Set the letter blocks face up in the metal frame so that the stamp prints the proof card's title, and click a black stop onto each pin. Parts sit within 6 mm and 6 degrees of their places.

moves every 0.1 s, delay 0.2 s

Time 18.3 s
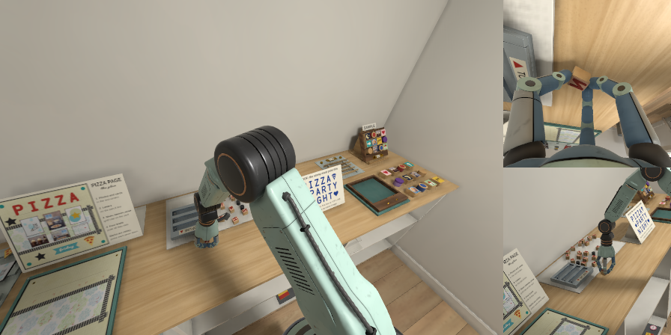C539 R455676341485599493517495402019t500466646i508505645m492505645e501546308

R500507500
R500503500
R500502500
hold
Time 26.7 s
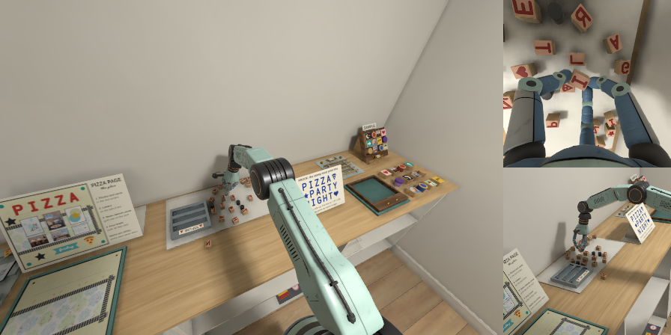C539 R469670412474597502506500600020t500466647i508505647m491506646e514573335

R498500444500488500500
R498500443499487499500
R498500443499487499500
R498500443499487500500
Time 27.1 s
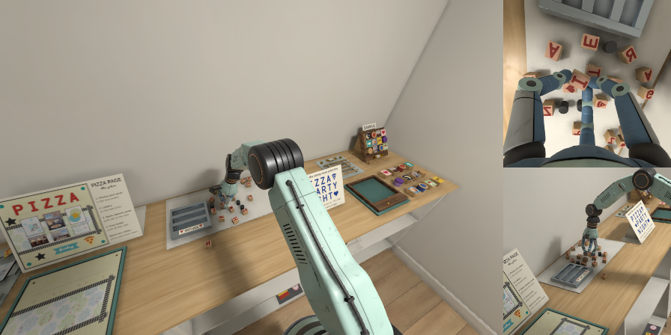C539 R468670388474597498488499599020t500466647i508505647m491505646e513556325

R498502449499488500500
R499504457499490500500
R499505469498493500500
R499506479498495500500
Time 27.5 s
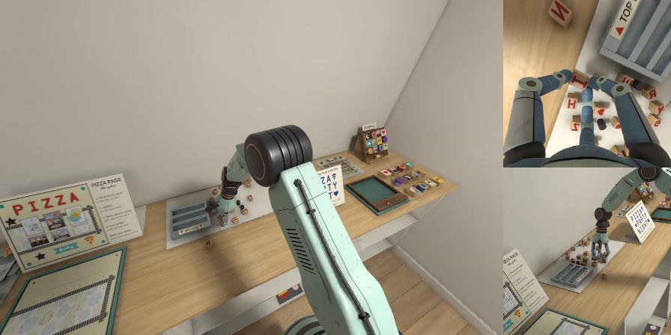C539 R467670365475597493470499595020t500466647i508505647m491505646e512547317

R499510489
R500515497
R500518500
R500517500
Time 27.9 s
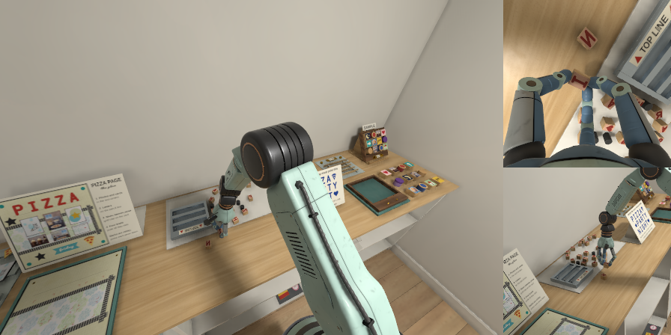C539 R466674357475596491464500593020t500466647i508505647m491505646e511547316

R500512500
R500508500
hold
R500502500501500500500
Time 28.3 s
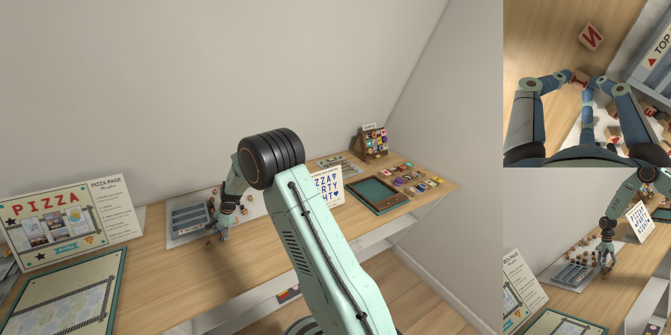C539 R466680357476596490464501593020t500466647i508505647m491505646e509551319

hold
hold
hold
Rt500485500i503502500m494503500
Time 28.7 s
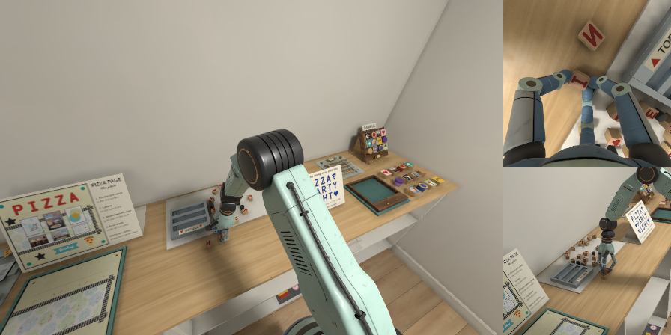C539 R466681357476597491464500593020t500466647i508505647m491505646e509551319

Rt500478498i504502500m491505499
Rt500478498i506504500
Rt500495499i502501500m498502500
Rt500508501m503499501
